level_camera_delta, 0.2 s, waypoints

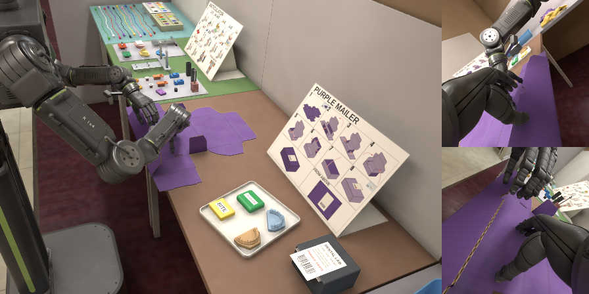R -136 793 1086, 0 100 2, -24 -2 97, 81, tips 13 -11 103, 18 89 104, 3 91 105, -11 90 102, -24 88 86. L -232 739 1131, 27 93 -25, -68 37 63, 53, tips 11 -9 104, 17 -74 106, 3 -75 105, -10 -74 102, -23 -75 92. Base. Camera 807, 4 59 80, 100 -6 0

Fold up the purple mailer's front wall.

R498505499498501501500t501500500i500500501m504495502r500500500l500500500 L450485496489507489501t497501500i500500500m500500500r500500500l500499499 B500500500
